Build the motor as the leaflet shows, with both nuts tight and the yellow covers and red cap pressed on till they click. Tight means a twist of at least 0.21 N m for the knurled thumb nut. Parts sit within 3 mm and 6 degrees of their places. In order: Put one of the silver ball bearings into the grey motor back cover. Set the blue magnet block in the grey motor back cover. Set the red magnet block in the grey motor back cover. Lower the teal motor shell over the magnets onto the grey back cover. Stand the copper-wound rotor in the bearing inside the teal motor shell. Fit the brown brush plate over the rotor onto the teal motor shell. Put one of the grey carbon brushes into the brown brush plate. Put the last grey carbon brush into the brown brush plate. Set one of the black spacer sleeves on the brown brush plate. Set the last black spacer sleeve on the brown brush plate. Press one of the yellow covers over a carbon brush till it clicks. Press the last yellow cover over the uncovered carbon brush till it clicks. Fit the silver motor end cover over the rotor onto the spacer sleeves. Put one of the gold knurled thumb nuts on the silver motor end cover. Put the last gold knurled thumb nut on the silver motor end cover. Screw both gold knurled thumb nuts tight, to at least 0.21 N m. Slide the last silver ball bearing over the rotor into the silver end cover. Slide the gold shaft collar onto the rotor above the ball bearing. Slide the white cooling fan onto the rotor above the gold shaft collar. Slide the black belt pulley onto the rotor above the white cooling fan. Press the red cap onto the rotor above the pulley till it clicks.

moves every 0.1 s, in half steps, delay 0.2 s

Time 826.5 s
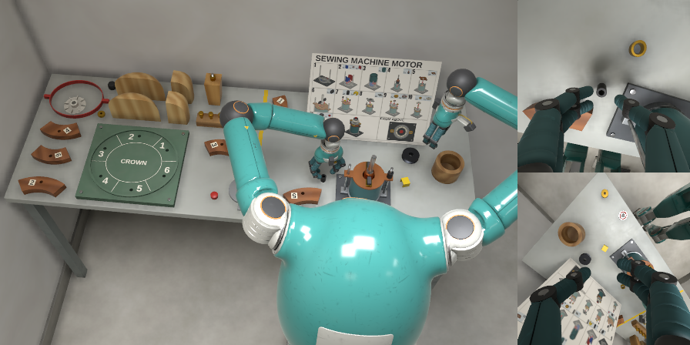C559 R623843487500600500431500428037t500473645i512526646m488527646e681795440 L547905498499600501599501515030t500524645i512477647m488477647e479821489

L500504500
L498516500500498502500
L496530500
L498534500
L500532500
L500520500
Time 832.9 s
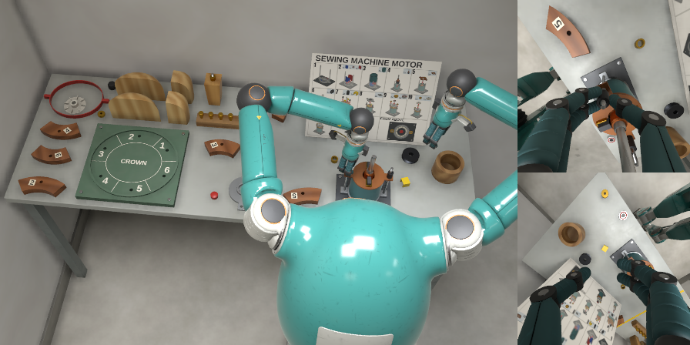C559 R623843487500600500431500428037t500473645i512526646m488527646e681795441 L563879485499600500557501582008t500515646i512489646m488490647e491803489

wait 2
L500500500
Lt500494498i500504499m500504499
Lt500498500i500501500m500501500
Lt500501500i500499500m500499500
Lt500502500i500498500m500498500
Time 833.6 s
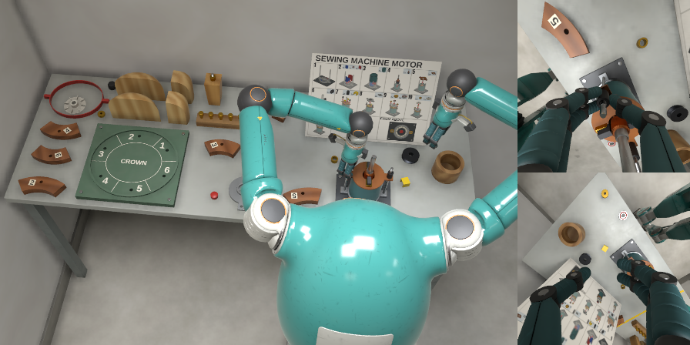C559 R623843487500600500431500428037t500473645i512526646m488527646e681795441 L563882485499600500557500582008t500515646i512489647m488490647e492806490

Lt500503500i500497500m500497500
Lt500504500i500496500m500496500
L500498500t500505500i500493500m500492500
L500482500t500503500
L498462500m500496500
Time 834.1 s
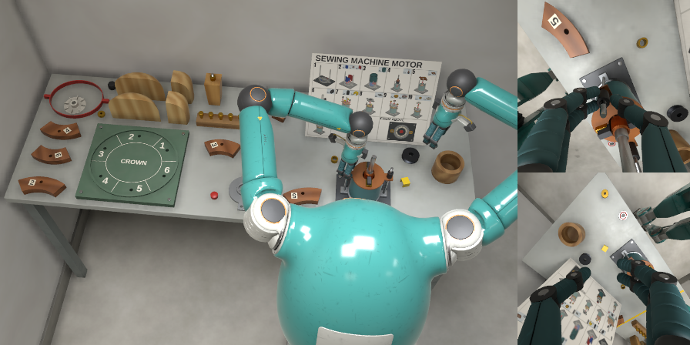C559 R623843487500600500431500428037t500473645i512526646m488527646e681795441 L563882485499600500557500582017t500519646i512485647m488486647e492806490

L490440503500508500500t500507500i500492500m500492500
L477430510500518500500
L454444521500532500500e450470483
L433466529500544500500e432484481
L419492534498554500500e422506480
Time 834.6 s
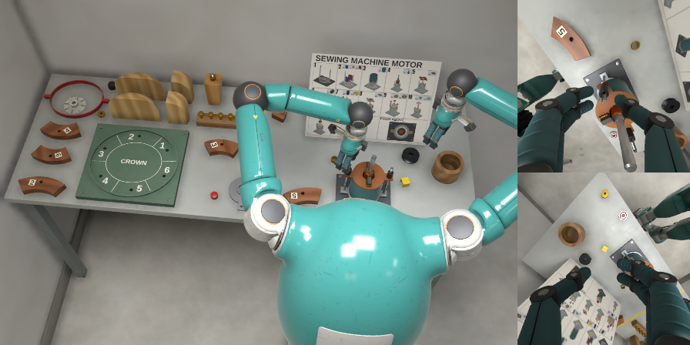C559 R623843487500600500431500428037t500473645i512526646m488527646e681795440 L561870486500600500562500579033t500526646i512476647m488476647e488800488

L413512537498560500500e419520478
L417522535500562500500e427520475
L421530532500564500500
L423534534500564500500
L425538532500564500500
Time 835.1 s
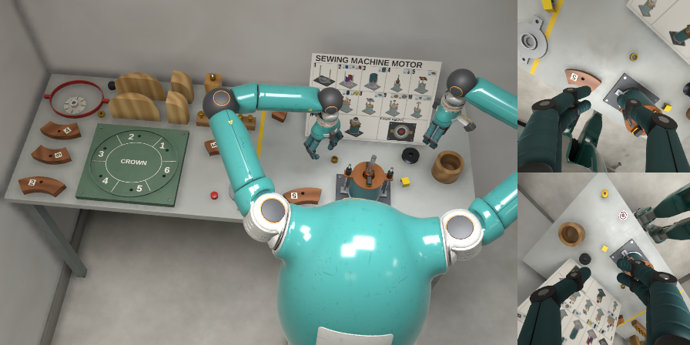C559 R623843487500600500431500428037t500473645i512526646m488527646e681795440 L540868495500600499592500539037t500528646i512474647m488474647e467801482

L427538532502564500500
L427540532500564500500
L425544534500564500500
L425546534500562500500e463514474
L423548532502562500500
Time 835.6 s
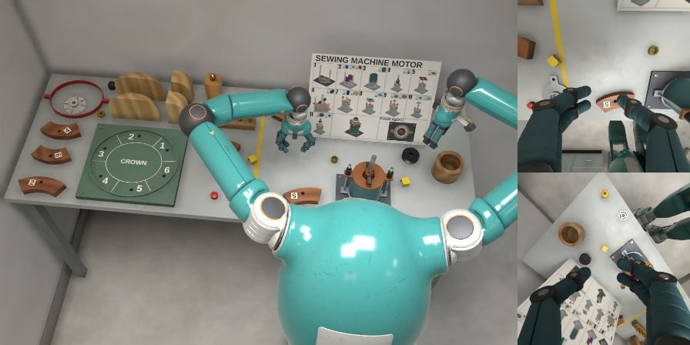C559 R623843487500600500431500428037t500473645i512526646m488527646e681795440 L519878504500600499598500480037t500528646i512474647m488474647e452808475

L421552532502562500500
L419558534500558500500
L425560534500552500500
L442556526502540502500
L459550516502528502500
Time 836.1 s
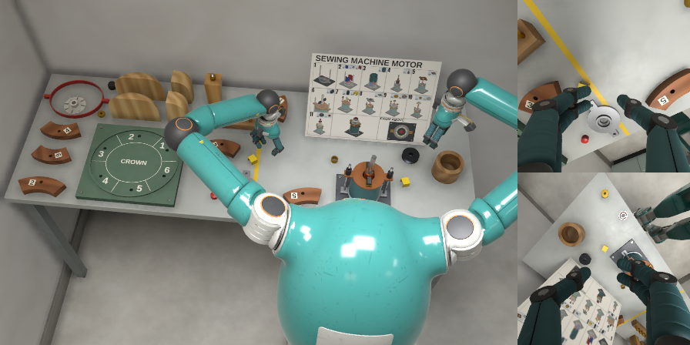C559 R623843487500600500431500428037t500473645i512526646m488527646e681795440 L495894514500600499569499427037t500528646i512474647m488474647e442814467

L481542508500514500500
L494534503
L500518500
hold
L502500500
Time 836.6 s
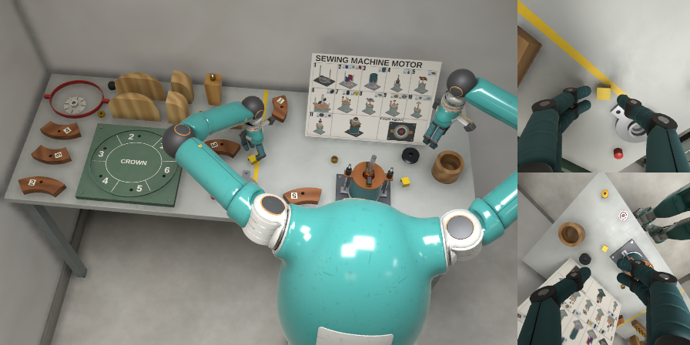C559 R623843487500600500431500428037t500473645i512526646m488527646e681795440 L487905517499600499555500416037t500528646i512474647m488474647e441819467

hold
hold
L500500500
L500500500500502500500
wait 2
L496514496500502500500
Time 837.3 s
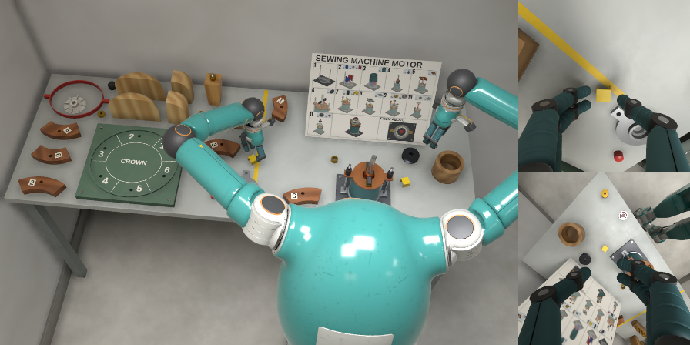C559 R623843487500600500431500428037t500473645i512526646m488527646e681795441 L487906517499600499554500416037t500528646i512474647m488474647e441819467

L493528493502504500500
L495534494
L498532496e505508506
L500520500
hold
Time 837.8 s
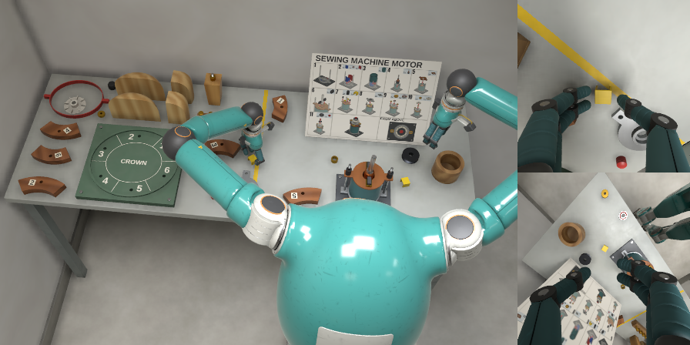C559 R623843487500600500431500428037t500473645i512526646m488527646e681795441 L486911516499600500553501415037t500528646i512474647m488474647e441821467

hold
hold
Lt500494500i500505500m500505500
Li500506500m500506500
Lt500494500i500506500
Lt500494500i500506500m500506500
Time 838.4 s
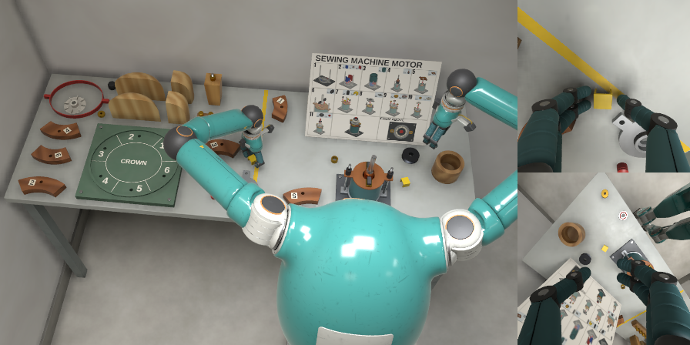C559 R623843487500600500431500428037t500473645i512526646m488527646e681795441 L486913516499600500553501415035t500527646i512475647m488475647e442822467

Lt500494500i500506500m500506500
Lt500499500i500503500m500506500
Lt500496498i500503499m500503499
Lt500492497i500505498m500504498
Lt500491497
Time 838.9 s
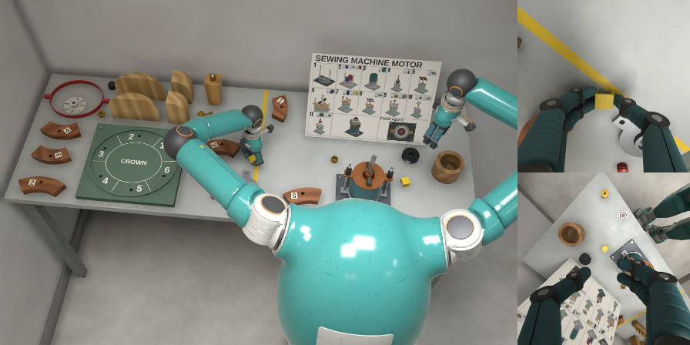C559 R623843487500600500431500428037t500473645i512526646m488527646e681795441 L486913516499600500553501415023t500521647i512481648m488481648e442821467

Lt500491497i500506498m500506498
hold
hold
L500484500
L502468500
L513462505500498500500
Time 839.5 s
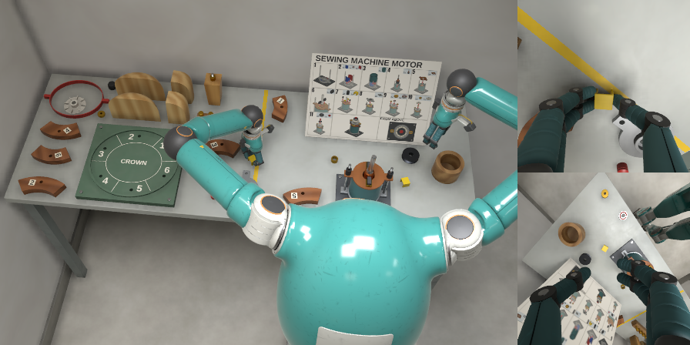C559 R623843487500600500431500428037t500473645i512526646m488527646e681795441 L486913516499600500553501415022t500520646i512481647m488481647e442822467

L525464510498494500500
L550462517500490500500
L574458521500484500500
L588458517500478500500
L592460513500476500500
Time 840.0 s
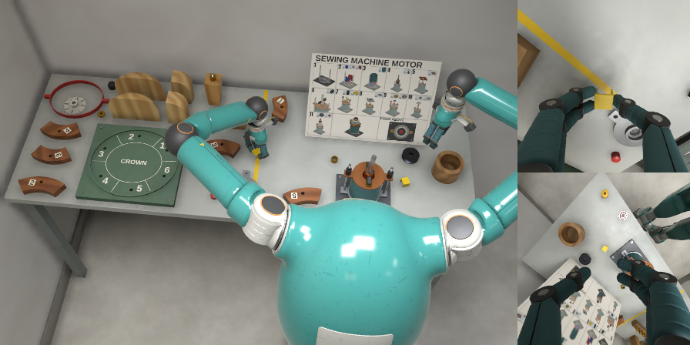C559 R623843487500600500431500428037t500473645i512526646m488527646e681795441 L495903518499600500558501418022t500520646i512481647m488481647e446818472

L593460509500476500500
L595460502500474500500e562486538
L598462494500472500500e564482536
L597462490500472500500
L595468484500472500500
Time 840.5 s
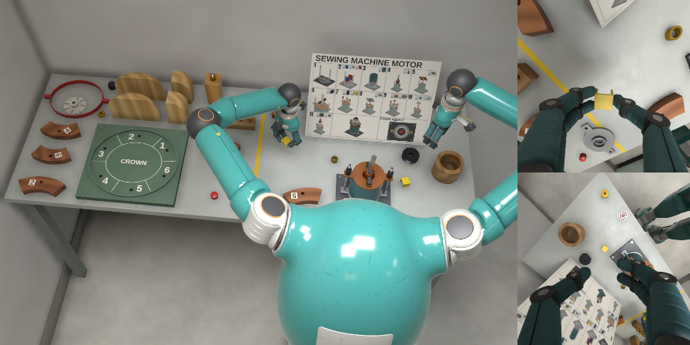C559 R623843487500600500431500428037t500473645i512526646m488527646e681795441 L518893521499600500573501432022t500520646i512481647m488481647e459817480

L592464479500470498500
L591464471500470498500
L593464466500472500500
L590468461500472500500
L588470455500472500500e569478511
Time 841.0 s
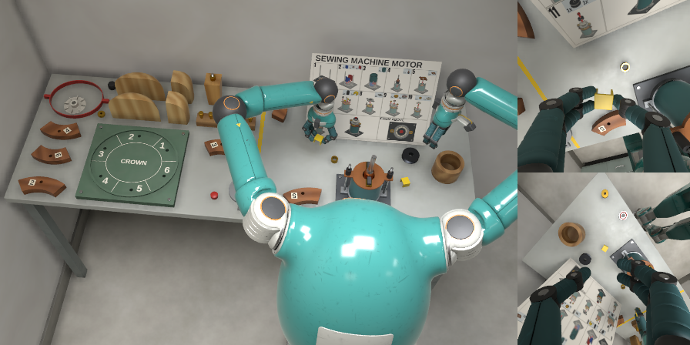C559 R623843487500600500431500428037t500473645i512526646m488527646e681795441 L546882515500600500590500457022t500520646i512481647m488481647e480812489

L585470449500472500500e569476507
L581472444500474500500e569480503
L574480440500476498500e564484501
L568484439500478498500
L551496449498484500500
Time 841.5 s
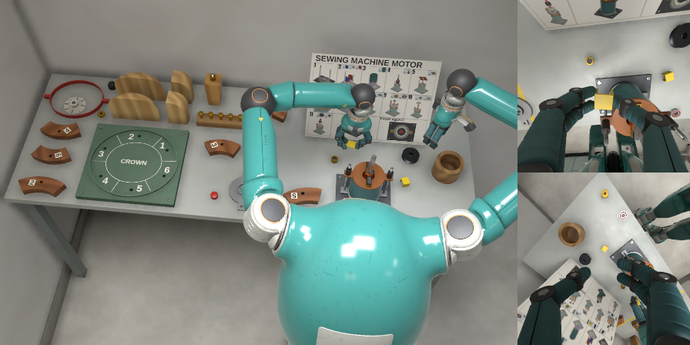C559 R623843487500600500431500428037t500473645i512526646m488527646e681795440 L568874503499600500598501479022t500520646i512481647m488481647e496808490

L533504467500490500500
L515518484
L503524494
L500516498
hold
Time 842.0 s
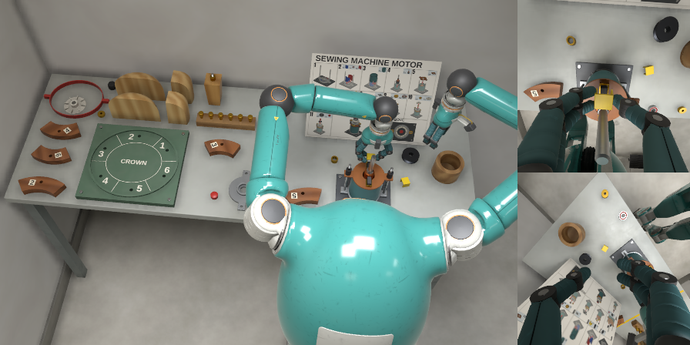C559 R623843487500600500431500428037t500473645i512526646m488527646e681795441 L580874492499600501600501491022t500520646i512481647m488481647e507806490

hold
hold
hold
L502508502501498506500
L504514504501498512500
L506514501501498514500
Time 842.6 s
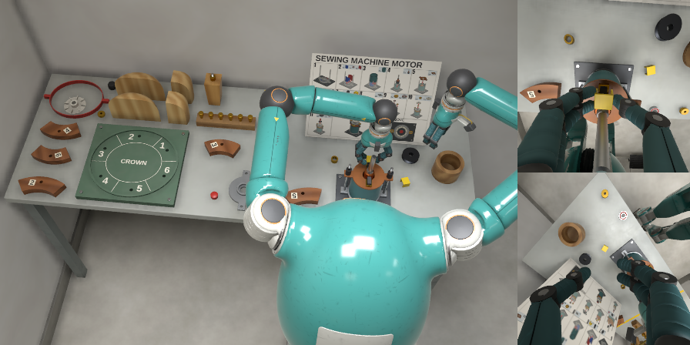C559 R623843487500600500431500428037t500473645i512526646m488527646e681795441 L580877492498600500600502492022t500520646i512481647m488481647e508808490

L506512499502500516500
L506512499501500514500
L504510500501500510500
L500506500
L496502500
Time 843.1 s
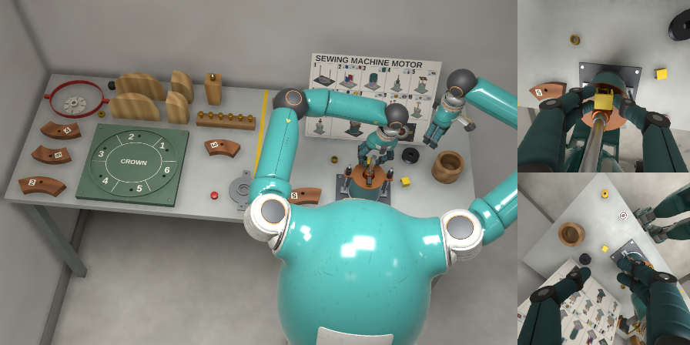C559 R623843487500600500431500428037t500473645i512526646m488527646e681795441 L581880492486599501599514493022t500520646i512481647m488481647e517808489

hold
L496502500500500498500
L496502500499500490500
L496502500498500484500
L496504500498500482500
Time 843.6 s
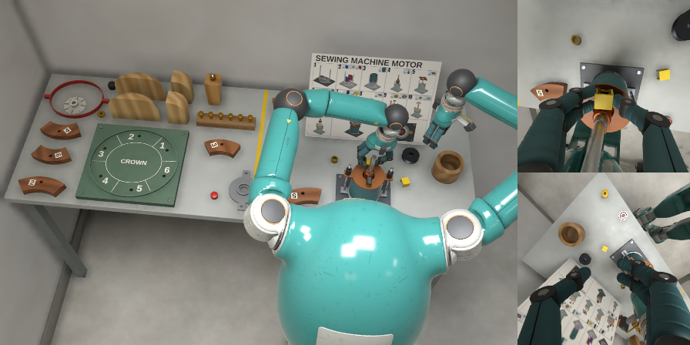C559 R623843487500600500431500428037t500473645i512526646m488527646e681795441 L580881492487599501599513492022t500520646i512481647m488481647e516809489

L498506500498500484500
L498504500497500490500
hold
hold
Lt500490497i500510497m500509497
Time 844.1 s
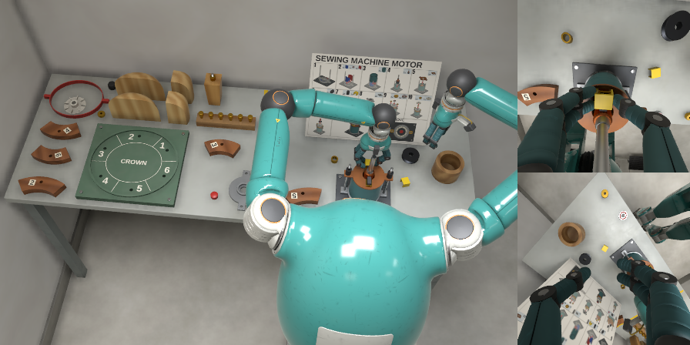C559 R623843487500600500431500428037t500473645i512526646m488527646e681795441 L580882492499600499600501492022t500520646i512481647m488481647e507811491

Lt500480491i500517493m500517493
L500504500t500469484i500526488m500525488
L500506500t500467482i500527487m500526488
L500508500
L500510500
L500514500
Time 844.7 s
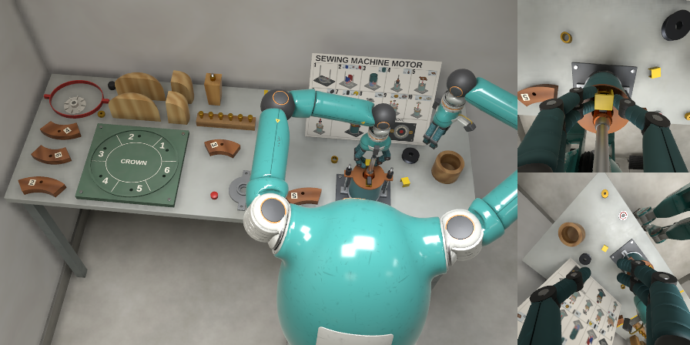C559 R623843487500600500431500428037t500473645i512526646m488527646e681795441 L580882492499600499600501492019t500519645i512483646m488482646e507811491

L500516500
L500520500500500500500
L500522500
hold
L498522500
hold
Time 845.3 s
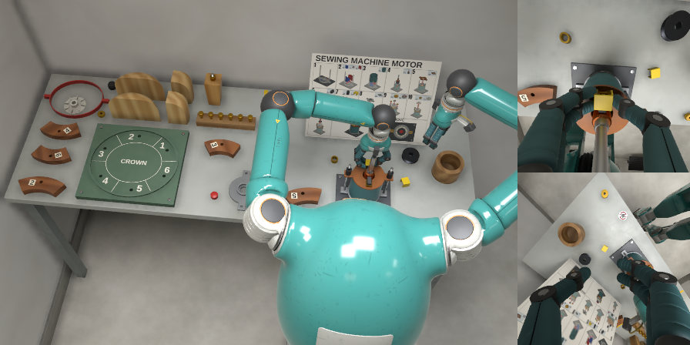C559 R623843486500600500431500428037t500473645i512526646m488527646e681795441 L580883492500600500600500492019t500518645i512482646m488482646e507811491

hold
L498508500
L498500500t500475488i500520492m500520492
L498498500t500491497i500507498m500507498
R500502500500498500500 L500498500500498500500t500501500i500499500m500499500
R496520502500492500500 L500500500t500502500i500498500m500498500
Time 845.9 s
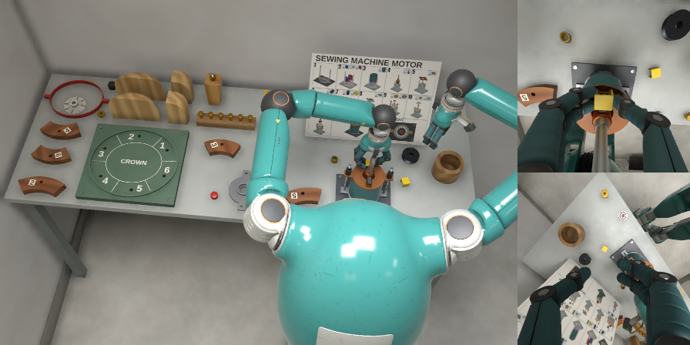C559 R623843487500600500431500428037t500473645i512526646m488527646e681795441 L580883492499600500600501492019t500518645i512482646m488482646e507811491

R494544505500484500500 Lt500502500i500497500m500497500
R491572509500470500500 Lt500503500i500496500m500496500
R487592511500456500500e498534518 L500498502t500504500i500496500m500496500
R487602511500450500500e496538521 L500482500t500504500
R487604509500446500500 L498460500i500498500
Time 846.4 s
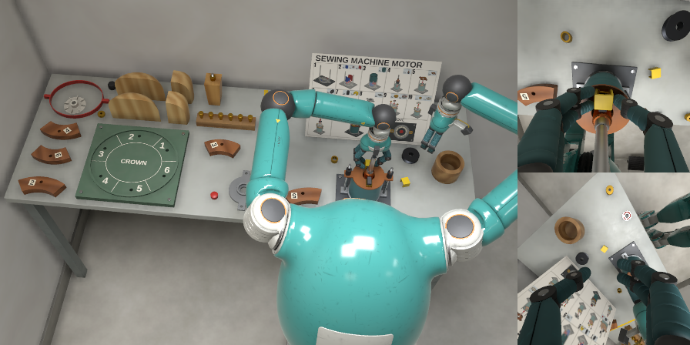C559 R622854488500600500444499417037t500473645i512526646m488527646e681801444 L580882492499600500600501493028t500523645i512478646m488478646e507811491

R487606509500444500500 L490434501
R487604511500444500500 L478414504
R487604511502446500500 L458410506
R487604509502450500500e486550522 L439420508
R489598509500460500500e486546520 L423432510
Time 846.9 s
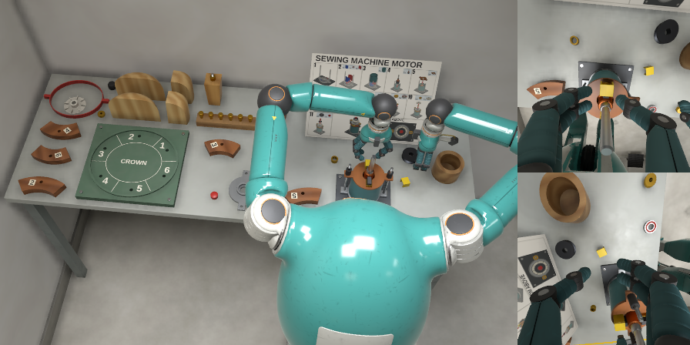C559 R618883491500600499492499400037t500473645i512526646m488527646e678815450 L577866493500600500600500493033t500526645i512475646m488476646e501801489

R493586507500468500500e487544515 L411444511
R496564502502482500500e491534509 L405456512
R498542500 L401464512
R500518500 L399472514
R500506500 L397476514e412490461
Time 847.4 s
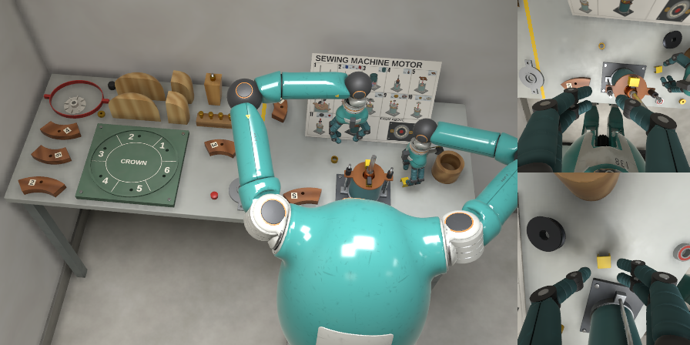C559 R616904492500600499521499402037t500473645i512526646m488527646e676824454 L556851495500600500600500493033t500526645i512475646m488475646e483795486

L397480515
L397482513
L403486514
L415488513
L437492508
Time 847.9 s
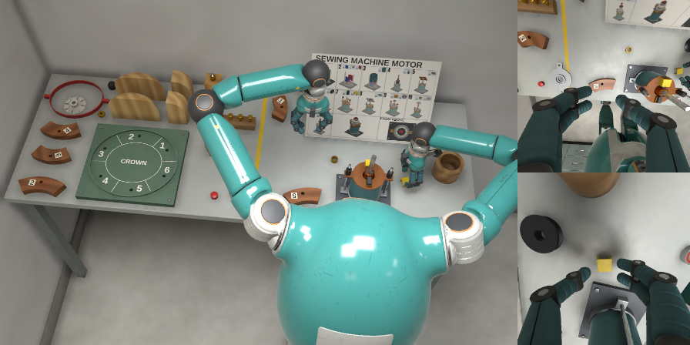C559 R616907493500600500521500402037t500473645i512526646m488527646e675826454 L525844499500600500600500493033t500526645i512475646m488475646e455794472

L458494506
L480498504
hold
hold
hold
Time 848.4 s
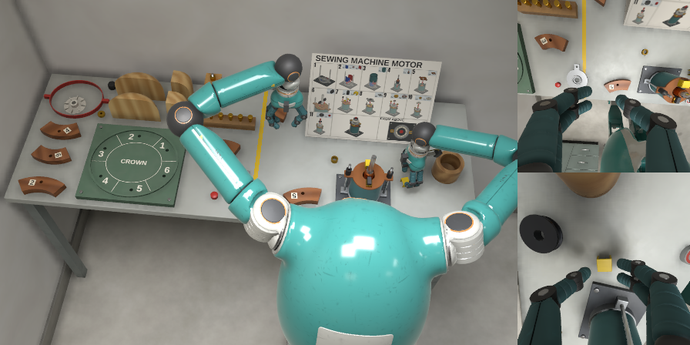C559 R616907492500600500521500402037t500473645i512526646m488527646e675826454 L512842501500600499600500493034t500526645i512475646m488475646e448795467

Lt500503501i500497501m500497501
Lt500515504i500485504m500485504
L500500500t500532504i500473503m500468504
Lt500538501i500460500m500463501
Lt500533497i500464497m500466497
Lt500519496i500476496m500478495
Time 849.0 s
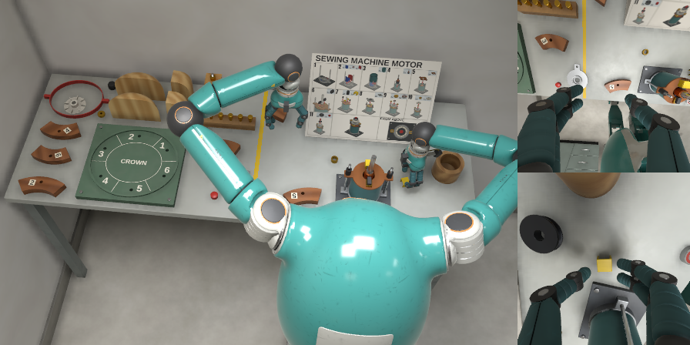C559 R616907493500600500521500402037t500473645i512526646m488527646e675826454 L513842501499600499600501493075t500547650i512457650m488454651e448795467

Lt500511497m500489497
Lt500505498
hold
R500508500
R500522500498500502500
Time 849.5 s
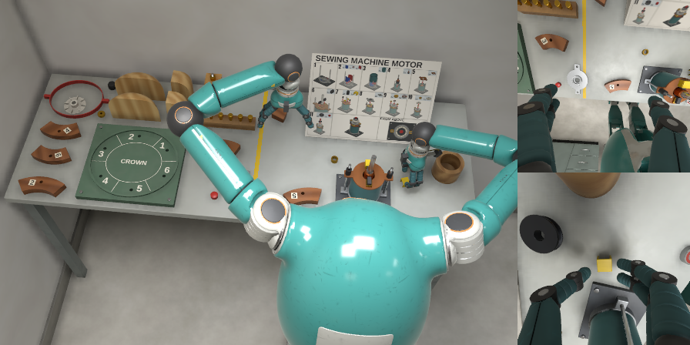C559 R616907493500600500521500402037t500473645i512526646m488527646e675826454 L513842501499600499600501493126t500575646i512426647m488426647e448794467

R500534498
R500534500
R498526500
R500512500
R500502500
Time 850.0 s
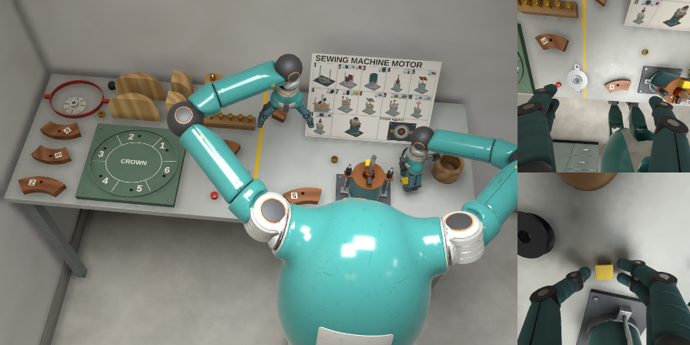C559 R616914492499600499521499402037t500473645i512526646m488527646e674830454 L513842501499600499600501493126t500575645i512426647m488426647e448795467

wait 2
Rt500505500i500496500m500495500
hold
Rt500505500i500496500
Rt500505500i500496500m500495500
Rt500505500i500496500m500496500
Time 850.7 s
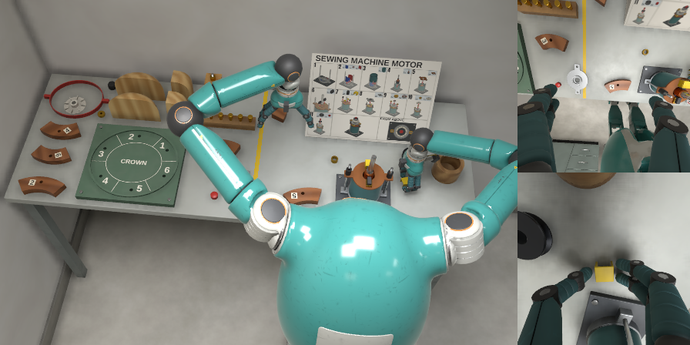C559 R616914492499600499521499402029t500477645i512523646m488523646e674830454 L513842501499600499600501493126t500575645i512426647m488426647e448795467

Rt500505500i500496500m500496500
Rt500499500i500499500m500501500
Rt500503498i500498499m500498499
Rt500507497i500496498m500495498
Ri500496499
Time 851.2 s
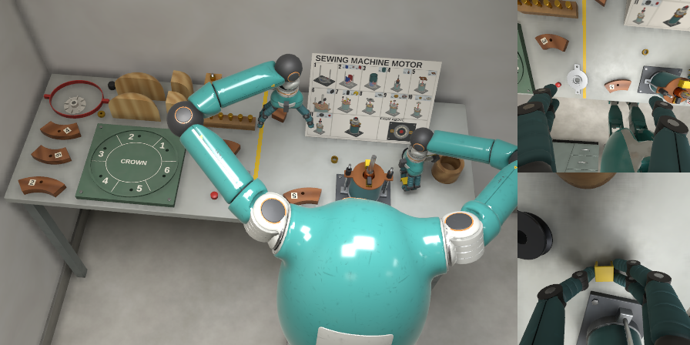C559 R616914492499600499521499402024t500480646i512521647m488520647e674830454 L513842501499600499600501493126t500575645i512426647m488426647e448794467

hold
hold
R500484500 Lt500491500i500508500m500508500
R500464498 Lt500487500i500512500m500512500
R499450488500510500500 Lt500488500i500511500m500511500
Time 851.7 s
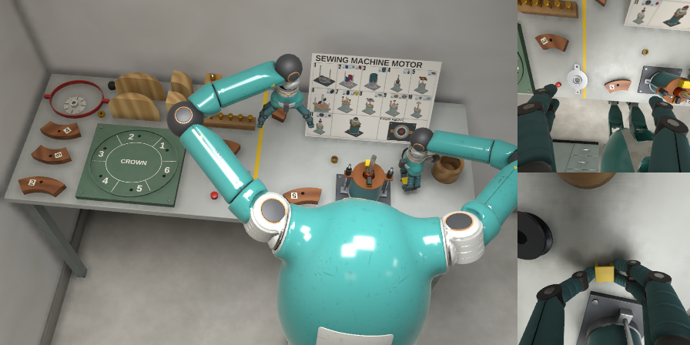C559 R616914492499600499521499402022t500481645i512520646m488520646e675829454 L513842501499600499600501493126t500575645i512426647m488427647e448795467

R499446472500522500500 Lt500491499i500511499m500510499
R494434456500536500500 Lt500494500i500511500m500510500
R489422447500548500500 Lt500494500i500511500m500511500
R484416443498556500500e513452485 Lt500494500i500512500m500511500
R478416446498560500500e505450491 Lt500493500i500512496m500511498e502494496
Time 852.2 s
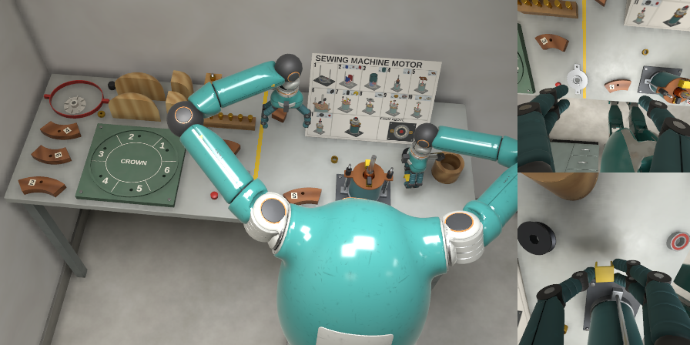C559 R615898485499600500501500400022t500481645i512520646m488520646e679821450 L513842501499600499600501493096t500558645i512445647m488445647e448795467

R473416450498562498500 Lt500493500i500512492m500511493
R467416457498562498500 Lt500492500i500512486m500512487
R462418464498564500500 Lt500491497i500504493m500505493
R457422470498562500500 Lt500491493i500503493m500504493
R452426479498562500500 Lt500491490i500501497m500503495
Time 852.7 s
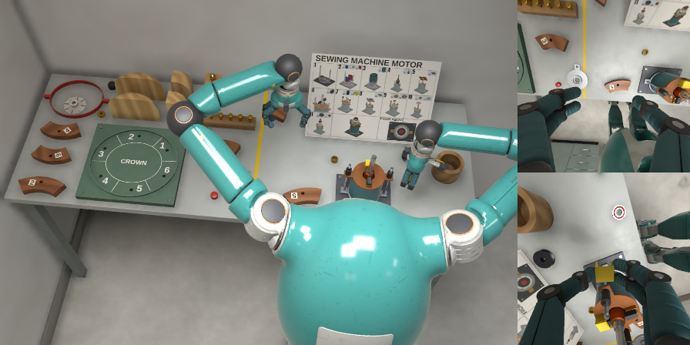C559 R609877473500600500452500412022t500481645i512520646m488520646e679810449 L513842501499600500600501493070t500549646i512463639m488462640e448794467

R446432487500562500500e457452529 Lt500493492i500502497
R443446496500562500500 Lt500496494m500501498
R438458504500562500500 Lt500497496
R437484514498560500500 Lt500497498i500501500m500501500
R440510520500556500500 Lt500495501i500505499m500505499
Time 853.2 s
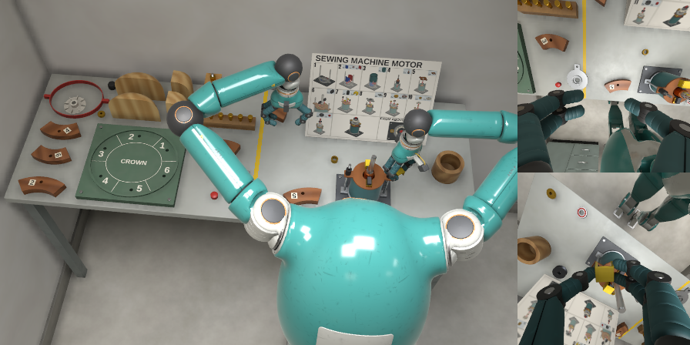C559 R593857468500600500409500458022t500481645i512520646m488520646e665797458 L513842501499600499600501493052t500536634i512467632m488467632e448794467

R450544521500550500500 Lt500500499i500499500m500499500
R464570520500540502500e463526530 Lt500501498i500499500m500499500
R479576512500528502500
R491568507502518502500
R496550502502508500500 Lm500499500
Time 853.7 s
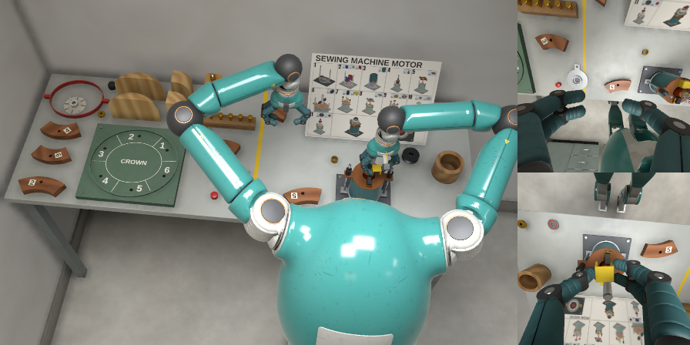C559 R581864473500600499400500500022t500481645i512520646m488520646e654799466 L512842501499600499600501493048t500533632i512468632m488468632e448794467

R500538500500502500500
R500520500
hold
Rt500505499i500495498
hold
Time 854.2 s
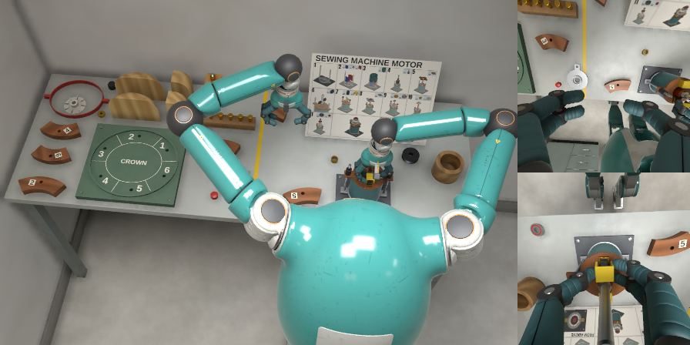C559 R579877474500600500400500508022t500481645i512520646m488520646e653806469 L513842501499600499600501493050t500534631i512468632m488467632e448794467

hold
R504506500501500506500
R506512499501500512500
R508514499502500516500
R506514499502500516500
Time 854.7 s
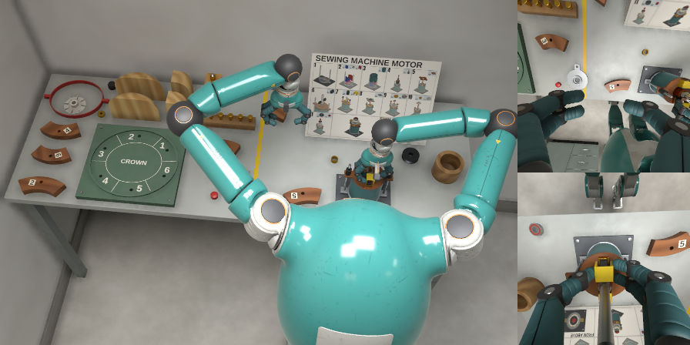C559 R579877474498600500400498508022t500481645i512520646m488520646e654807469 L512842501499600499600501493050t500534631i512468632m488467632e448794467

R504512500501500512500
R502508500501500508500
R500506500
R498504500500500502500
R496502500
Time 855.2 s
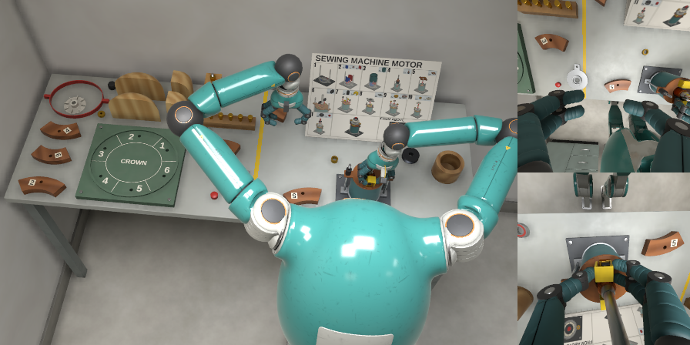C559 R581881473486599501401486508022t500481645i512520646m488520646e662811465 L513842501499600499600501493050t500534631i512468632m488467632e448794467

R496500500500500498500
R496502500499500490500
R496504500498500484500
R496504500498500482500
R498504500498500484500
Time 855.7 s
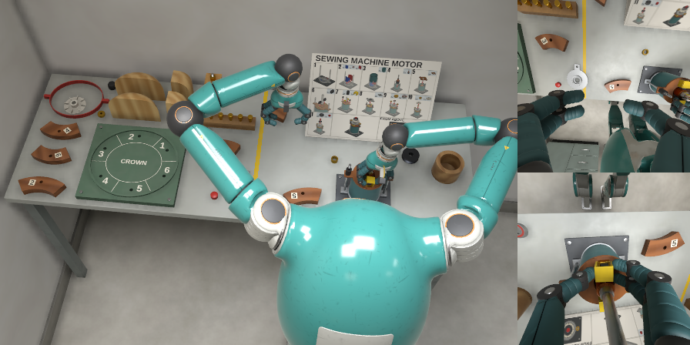C559 R580882474490600501401490508022t500481645i512520646m488520646e658811467 L513842501499600499600501493050t500534631i512468632m488467632e448794467

R498502500499500490500
hold
hold
Rt500509497i500494499m500493499
Rt500519492i500486496m500486496
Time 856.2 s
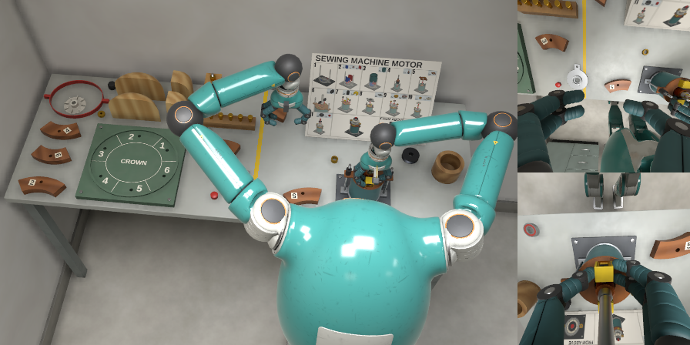C559 R579882474500600500400500508022t500481645i512520646m488520646e653810470 L513842501499600499600501493050t500534631i512468632m488467632e448794467

R500504500t500529485i500478491m500477491
R500508500t500531483i500476489m500475489
R500510500t500531483i500475489m500474489
R500510500
R500514500
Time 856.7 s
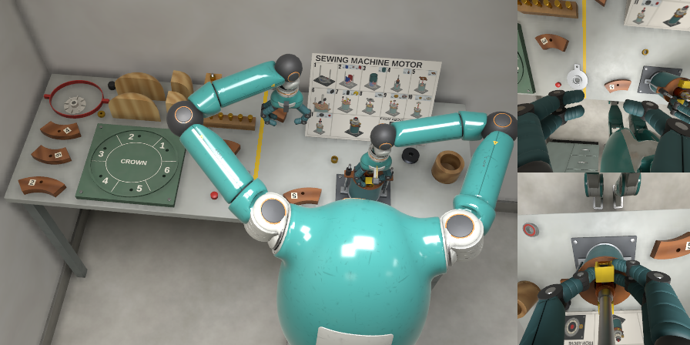C559 R579883474500600500400500508019t500483645i512519646m488519646e653810470 L513842501499600500600501493050t500534631i512468632m488467632e448794467

R500518500
R502520500
R502522500
hold
hold
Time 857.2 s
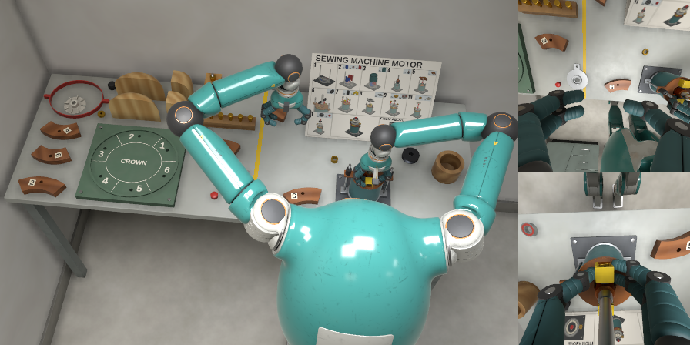C559 R579883474499600500400499508019t500483644i512519645m488518646e653811470 L513842500499600499600501493050t500534631i512468632m488467632e448794467

hold
R502508498 L490516497500494500500
R502498498t500524488i500482493m500481493 L477536492502486500500
R500498498500498498500t500509497i500493498m500493498 L465558488502476500500
Rt500499500i500501500m500501500 L456574482500466500500
Rt500498500i500502500m500502500 L452584481500460500500
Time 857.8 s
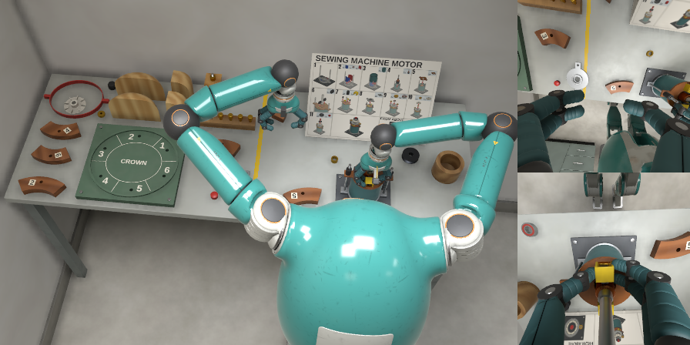C559 R579883474499600500400499508020t500482645i512519646m488519646e653811470 L508850499499600500600501504050t500534631i512468632m488467632e443796464

R500500500t500497500i500503500m500503500 L450588481500456500500
Rt500497500i500503500m500503500 L450588481500456500500
R500498500 L452590481500454500500
R500490500t500497500i500501500m500502500 L452590481500454500500
R500478500t500497500i500501500e502480496 L452590481500456500500e477514470
